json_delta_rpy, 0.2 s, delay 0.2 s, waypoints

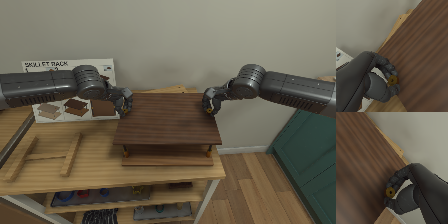R 536 -164 693, 0 0 -100, 94 35 0, 18, tips 14 30 124, 24 63 126, 6 63 125, -10 41 58, -21 41 53. L 534 169 693, 0 1 -100, -96 28 0, 17, tips 16 -31 124, 24 -63 125, 6 -64 125, -10 -40 60, -21 -40 54. Base. Head 0 44. Camera 77 0 1129, 72 0 -69, 0 -100 0

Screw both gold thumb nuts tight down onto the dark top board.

{"right": {"position": {"x": 2.0, "y": 2.0, "z": 0.0}, "rotation": {"roll": -0.1, "pitch": 0.3, "yaw": -38.5}, "grip": 0.03, "thumb": {"thumb_x": 4.3, "thumb_y": 13.4, "thumb_z": -4.0}, "index": {"index_x": -1.0, "index_y": -9.5, "index_z": -3.0}, "middle": {"middle_x": 0.0, "middle_y": -5.4, "middle_z": -2.5}, "ring": {"ring_x": -0.5, "ring_y": 0.5, "ring_z": -1.1}, "little": {"little_x": 0.1, "little_y": 0.7, "little_z": -1.5}}, "left": {"rotation": {"roll": -0.3, "pitch": 0.1, "yaw": -30.1}, "grip": 0.03, "thumb": {"thumb_x": -1.0, "thumb_y": -15.1, "thumb_z": -4.5}, "index": {"index_x": -2.2, "index_y": 7.6, "index_z": -2.5}, "middle": {"middle_x": 0.2, "middle_y": 8.6, "middle_z": -3.6}, "ring": {"ring_x": 0.0, "ring_y": -1.6, "ring_z": -3.3}, "little": {"little_x": 0.0, "little_y": -0.9, "little_z": -1.7}}, "base": {"forward": 0.0, "left": -0.1, "turn_left": 0.0}, "head": {"pan": 0.8, "tilt": -0.1}}
